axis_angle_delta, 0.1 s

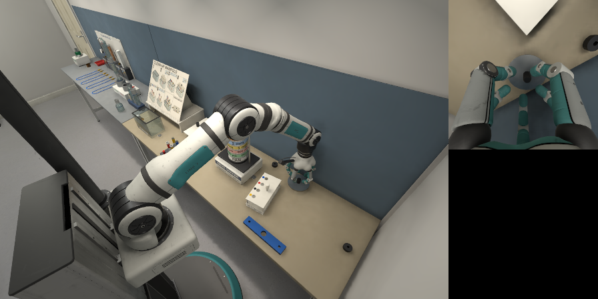R 717 -6 877, 0 0 -100, 98 21 0, 50, tips 0 -33 146, 32 -11 147, 19 27 147, -19 27 147, -32 -11 147. Base. Camera 139 -397 1696, 33 64 -69, 85 -53 -9

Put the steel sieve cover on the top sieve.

position: 0.1 0.2 -2.4; rotation: -0.07 -1.00 0.05 0.1; gripper: 5.1; thumb: 0.0 -0.1 0.0; index: 0.0 0.0 0.0; middle: 0.0 0.0 0.0; ring: 0.0 0.0 0.0; little: 0.0 0.0 0.0
base: 0.0 0.0 0.0
